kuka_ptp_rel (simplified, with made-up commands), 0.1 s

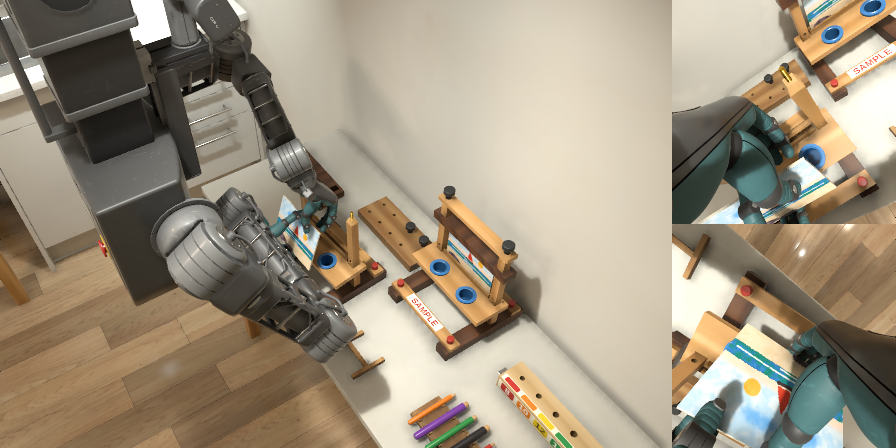R joints 33 16 -88 122 0 -105 -94, 333 28 181, 94 4 -34, -34 -3 -94, 96, tips 15 -17 120, 21 110 122, 4 108 124, -13 109 121. L joints 85 21 -101 120 -118 86 -74, 355 -24 240, -33 -2 -95, -94 -5 33, 26, tips 15 -26 124, 24 -67 125, 6 -67 125, -10 -41 66. Torso joints 559. Base. Camera -114 -946 1366, 34 59 -73, 85 -53 -3

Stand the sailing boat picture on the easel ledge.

L: PTP_REL {A1 -0.26, A2 -0.13, A3 -0.33, A4 -0.05, A5 -0.43, A6 -0.17, A7 0.25}
L: GRIP(26.3)
